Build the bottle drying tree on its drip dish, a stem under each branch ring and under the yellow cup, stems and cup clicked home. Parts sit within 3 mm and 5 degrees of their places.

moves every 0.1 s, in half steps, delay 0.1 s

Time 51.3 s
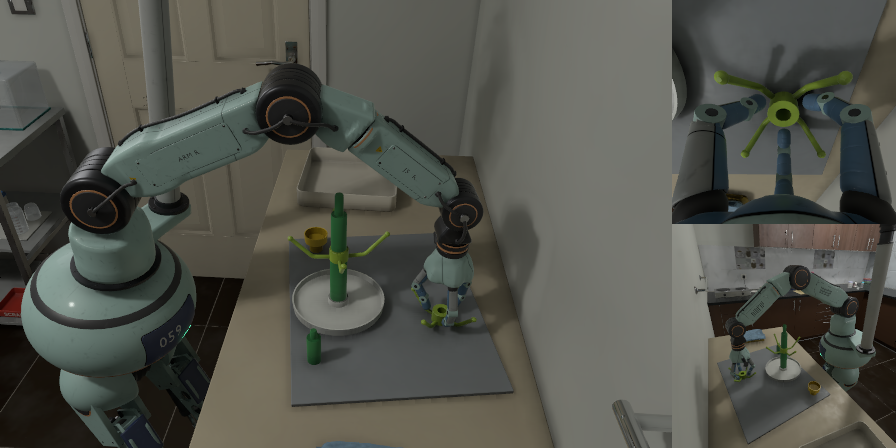C534 R559698464500600500590500457048t500469647i528516646m472516646e486588463

Ri496498500m504498500
Rt500503499i496497499m504497499
Rt500514495i483490493m517490493
Rt500504500i497498500m503498500
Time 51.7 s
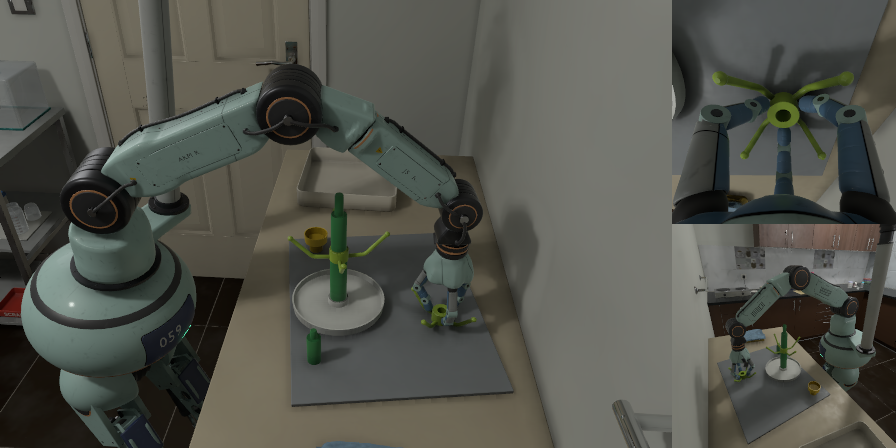C534 R559698464500600500590500457038t500473646i523514646m476514646e486588463

Rt500499501i501501501m499501501
Rt500511496i486492494m514491494
Rt500524487i471483481m530483481
Rt500531481i463479471m537479471
Ri465480473m536480472
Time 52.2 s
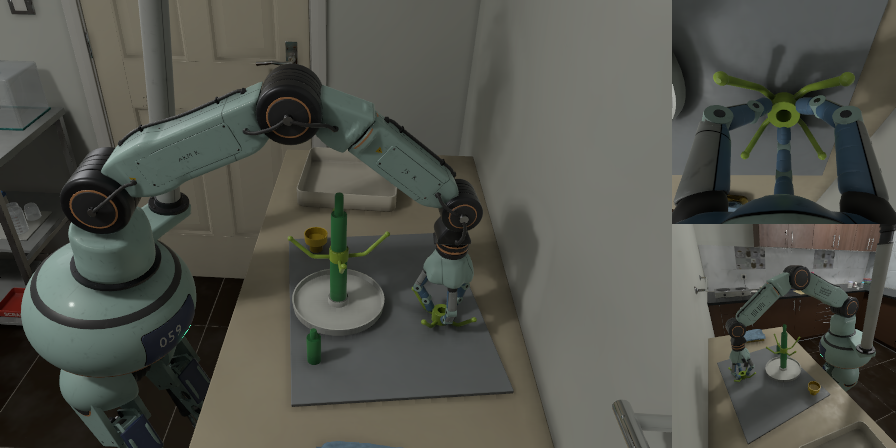C534 R559698464500600500590500457031t500477646i520512645m479512645e486588463

Rt500528483
Rm535479473
Rt500527484i465479473
R500498500
R500488500
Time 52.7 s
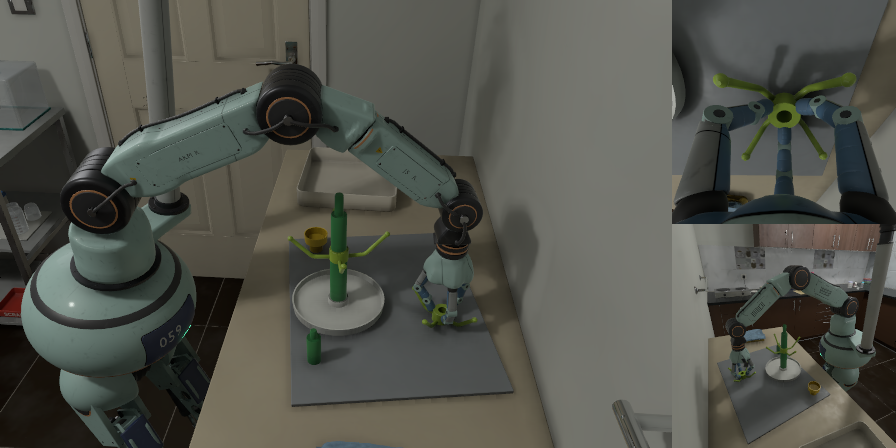C534 R559698464500600500590500457030t500478645i520512645m480512645e486588463

R498474500
R494456501500498500500
R490438502500492500500
R481420505500484500500
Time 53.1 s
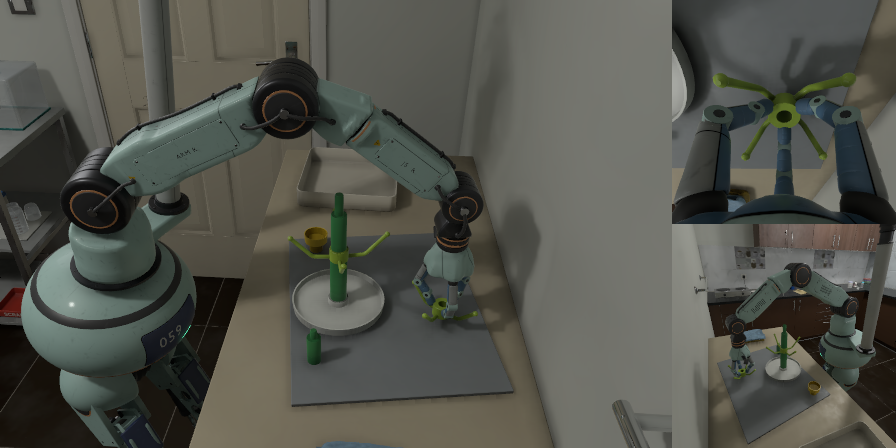C534 R559692464500600500590500457030t500478645i520512645m480512645e484584463

R473406506500476500500
R467400508500472502500
R465402508500472502500
R461402509500472502500
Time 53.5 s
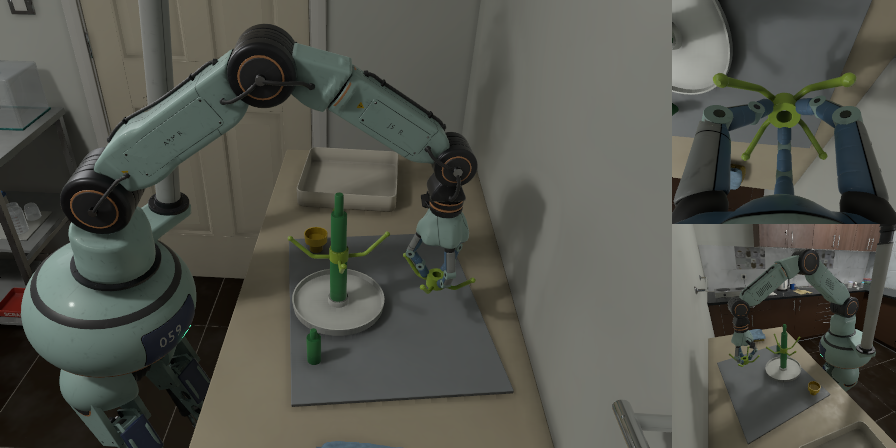C534 R553673465501600500596499472030t500478645i520512645m480512645e475571464

R455404509500472502500
R451408509500474500500
R447410512500474500500
R444416513500472502500
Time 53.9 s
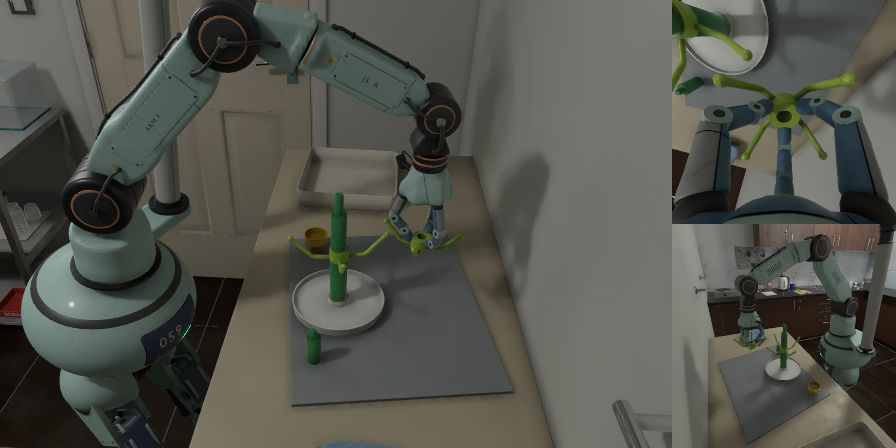C534 R543652467501600500600499493030t500478645i520512645m480512645e462557464

R438422515500472502500
R431430514500474502500
R426436515500474502500
R420448519500474502500
